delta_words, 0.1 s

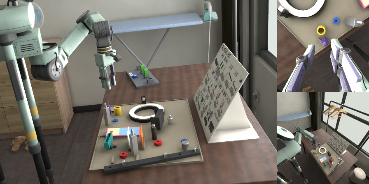R -193 555 1510, 0 100 1, -64 1 -77, 34. Base. Camera 1497, -4 38 93, 99 11 0

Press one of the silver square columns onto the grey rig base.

R left 10 down 3 near 53 ccw 1 B500500500
